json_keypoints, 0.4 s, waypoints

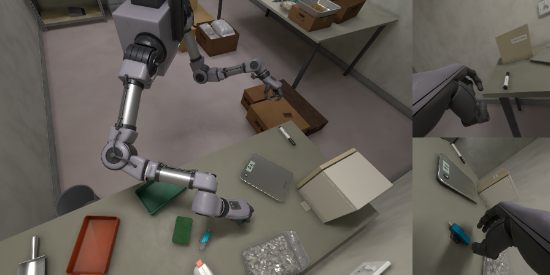R 518 -569 67, 34 -18 -92, 81 55 20, 33, tips 15 23 124, 23 71 125, 5 71 126, -11 40 66, -27 38 60. L 622 102 87, 27 -41 -87, -87 27 -40, 11, tips 16 -28 109, 22 -65 110, 5 -43 75, -11 -40 66, -27 -38 60. Base. Camera 379 -795 871, -7 57 -82, 97 22 7
{"right": {"points": [476.5, -548.0, 178.0, 496.1, -583.7, 62.1, 539.0, -554.7, 72.4], "thumb": [15.4, 22.9, 123.8], "index": [22.6, 70.8, 125.1], "middle": [5.0, 70.7, 125.6], "ring": [-11.3, 40.2, 66.3], "little": [-27.0, 37.5, 59.5]}, "left": {"points": [590.0, 151.4, 191.2, 608.7, 106.2, 80.5, 635.9, 97.7, 93.0], "thumb": [15.5, -27.8, 108.7], "index": [22.5, -64.5, 109.8], "middle": [5.0, -43.4, 74.7], "ring": [-11.3, -40.2, 65.6], "little": [-27.0, -37.5, 59.9]}, "base": [0.0, 0.0, 0.000]}

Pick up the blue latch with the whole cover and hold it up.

{"right": {"points": [536.4, -583.0, 156.0, 509.3, -585.4, 36.2, 554.2, -558.0, 37.1], "thumb": [14.8, 22.4, 124.2], "index": [22.5, 70.2, 125.3], "middle": [5.0, 70.8, 125.6], "ring": [-11.3, 39.7, 66.2], "little": [-26.9, 37.5, 58.8]}, "left": {"points": [590.2, 151.5, 190.9, 608.9, 106.2, 80.2, 636.2, 97.7, 92.7], "thumb": [15.6, -27.8, 108.8], "index": [22.4, -64.5, 109.8], "middle": [5.0, -42.7, 74.1], "ring": [-11.3, -40.2, 66.0], "little": [-27.0, -37.5, 60.0]}, "base": [-0.1, -0.1, 0.000]}
